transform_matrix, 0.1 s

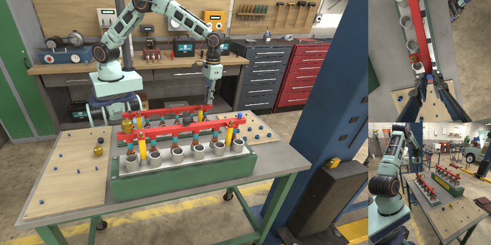R 489 376 157, 0 0 -100, -98 20 0, 15. Base. Camera 1176 -174 567, -73 43 -54, 50 87 3
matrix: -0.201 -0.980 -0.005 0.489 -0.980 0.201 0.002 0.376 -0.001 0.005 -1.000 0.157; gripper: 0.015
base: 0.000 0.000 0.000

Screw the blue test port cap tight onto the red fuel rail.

matrix: -0.099 -0.995 -0.001 0.489 -0.995 0.099 -0.004 0.375 0.004 0.001 -1.000 0.157; gripper: 0.008
